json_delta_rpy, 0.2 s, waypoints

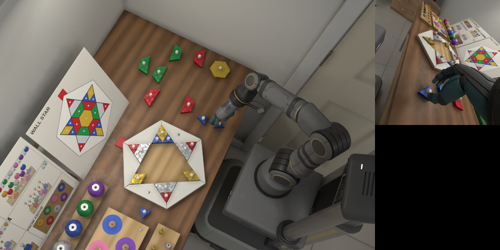R 326 -66 48, 0 0 -100, 57 82 0, 24, tips 13 21 104, 20 58 106, 6 58 105. Base. Camera 324 559 1461, 7 -37 -93, -90 -43 11

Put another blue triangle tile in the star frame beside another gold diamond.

{"arm": {"position": {"x": 1.1, "y": -1.2, "z": -13.9}, "rotation": {"roll": -0.2, "pitch": -0.7, "yaw": 0.0}, "grip": 0.16, "thumb": {"thumb_x": 0.0, "thumb_y": 4.9, "thumb_z": 0.0}, "index": {"index_x": 0.0, "index_y": -6.9, "index_z": 0.0}, "middle": {"middle_x": 0.0, "middle_y": -5.9, "middle_z": 0.0}}, "base": {"forward": -0.2, "left": 0.0, "turn_left": 0.0}}
